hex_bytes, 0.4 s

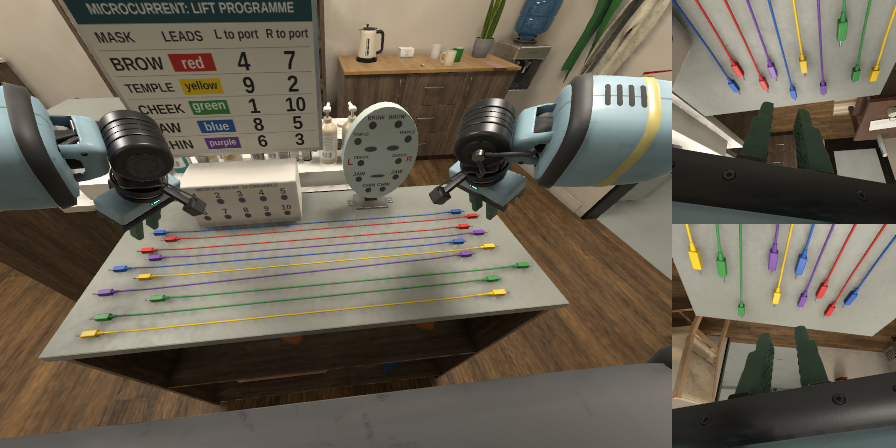R 313 334 357, 48 86 16, -48 11 87, 22. L -378 339 307, -50 86 5, -31 -12 -94, 22. Base. Camera 487, 0 73 68, 100 0 0

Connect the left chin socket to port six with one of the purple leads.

6F694DB929386D3B1FCC1763723B776F96E64E7CC3800800800
